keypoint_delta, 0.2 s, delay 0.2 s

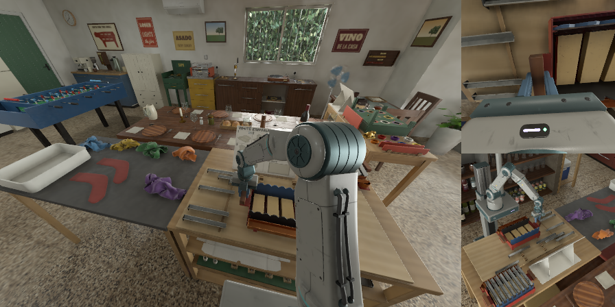R 63 598 483, 0 100 0, 97 0 -23, 23. Base. Camera 726, 0 59 81, 100 0 0

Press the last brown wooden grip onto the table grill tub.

R501504499512500498487500504 B500500500
